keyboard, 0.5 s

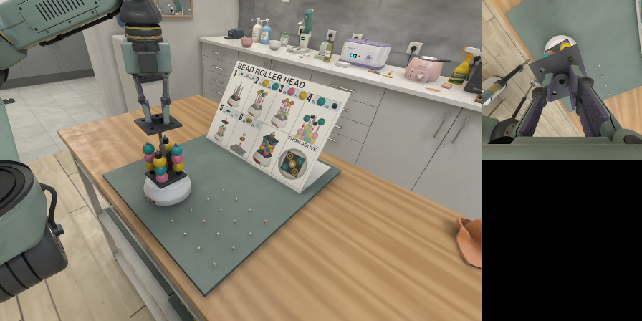R -175 228 498, 0 100 0, 95 0 31, 23. Base. Camera 470, 3 57 82, 100 -6 0

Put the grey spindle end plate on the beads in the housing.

> d1 f11 w1 q5 x9
